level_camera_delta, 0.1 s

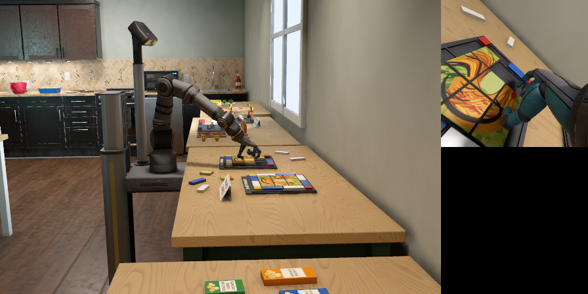R 126 444 1998, 0 99 10, 100 0 0, 33, tips 13 8 92, 13 70 92, 5 38 53. Base. Camera 476, 0 19 98, 100 1 0

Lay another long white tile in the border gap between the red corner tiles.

R489486477501502500501t500500500i500500500m500499505 B500500500
